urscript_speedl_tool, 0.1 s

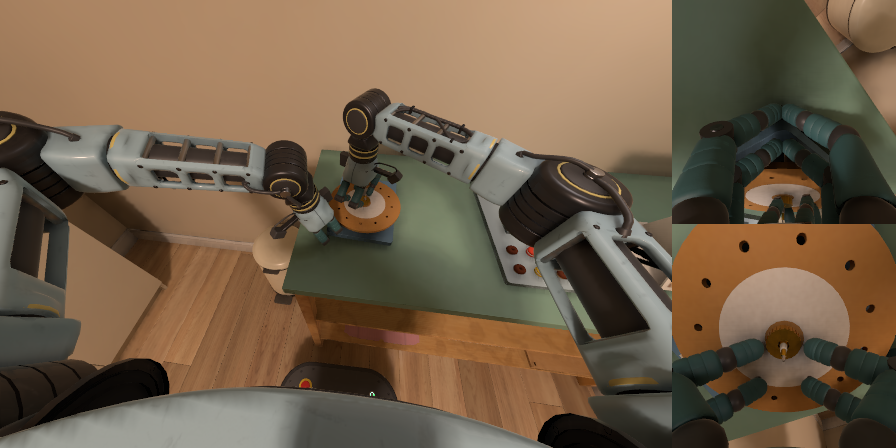R 57 421 397, 0 100 -1, -55 0 -84, 28, tips 19 -22 109, 19 22 109, -19 22 109, -19 -22 109. L -26 435 311, 23 96 18, -61 0 79, 0, tips 18 5 130, 19 -8 130, -19 -7 129, -19 6 130. Base. Camera 459, 0 80 60, 100 0 0

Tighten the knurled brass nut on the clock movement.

speedl(in_tool([0.000, 0.000, 0.000, 0.00, 0.00, 0.00]), a=5) # right
rq_move(190) # right
set_thumb([0.000, 0.000, 0.000]) # right
set_index([0.000, 0.000, 0.000]) # right
set_middle([0.000, 0.000, 0.000]) # right
set_ring([0.000, 0.000, 0.000]) # right
speedl(in_tool([0.000, 0.000, 0.000, 0.00, 0.00, 0.00]), a=5) # left
rq_move(255) # left
set_thumb([0.000, 0.000, 0.000]) # left
set_index([0.000, 0.000, 0.000]) # left
set_middle([0.000, 0.000, 0.000]) # left
set_ring([0.000, 0.000, 0.000]) # left
set_base([0.000, 0.000, 0.00])
